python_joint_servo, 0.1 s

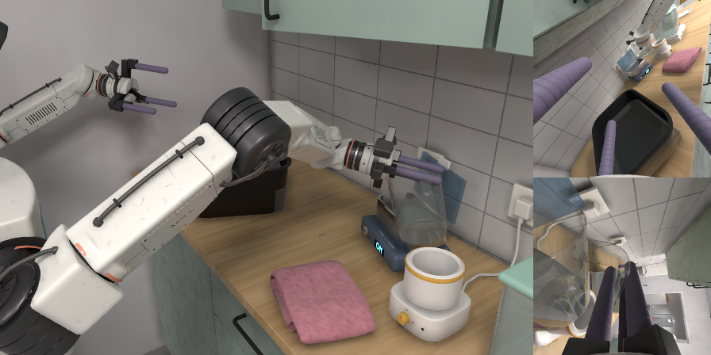R joints 123 7 33 70 31 103 -39, 845 -296 267, 52 -84 -15, 54 18 82, 17. L joints 144 102 59 112 -17 -59 121, 554 368 359, 58 -80 -11, -77 -51 -39, 116. Torso joints 721. Camera 37 -822 693, 53 74 -42, 81 -59 -3
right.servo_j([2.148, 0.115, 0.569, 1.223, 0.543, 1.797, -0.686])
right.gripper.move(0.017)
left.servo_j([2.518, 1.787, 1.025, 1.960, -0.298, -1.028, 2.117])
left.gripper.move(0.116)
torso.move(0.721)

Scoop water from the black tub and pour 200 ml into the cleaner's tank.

right.servo_j([2.149, 0.113, 0.570, 1.222, 0.544, 1.798, -0.685])
right.gripper.move(0.007)
